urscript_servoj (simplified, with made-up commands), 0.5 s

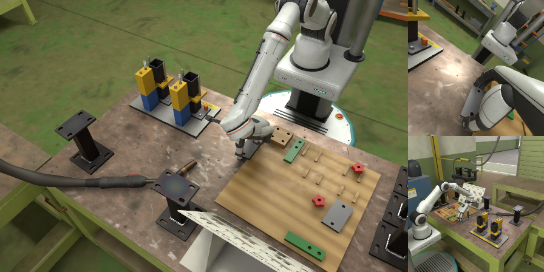R joints -1 48 79 -35 110 147, 567 -17 21, 0 -2 -100, -100 2 0, 98, tips 22 9 177, 34 128 179, 9 128 177, -14 57 87, -30 57 78. Torso joints 341. Base. Camera 1274 324 981, -52 -40 -76, -57 82 -5
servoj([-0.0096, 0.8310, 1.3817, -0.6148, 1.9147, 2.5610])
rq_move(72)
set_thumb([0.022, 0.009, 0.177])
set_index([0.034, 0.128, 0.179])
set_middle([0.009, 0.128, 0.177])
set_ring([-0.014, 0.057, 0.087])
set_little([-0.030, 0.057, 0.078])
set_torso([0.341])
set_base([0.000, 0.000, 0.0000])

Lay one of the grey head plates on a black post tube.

servoj([-0.0116, 0.8082, 1.3896, -0.6219, 1.9233, 2.5598])
rq_move(100)
set_thumb([0.024, 0.050, 0.172])
set_index([0.032, 0.105, 0.178])
set_middle([0.009, 0.107, 0.175])
set_ring([-0.015, 0.059, 0.080])
set_little([-0.030, 0.059, 0.073])
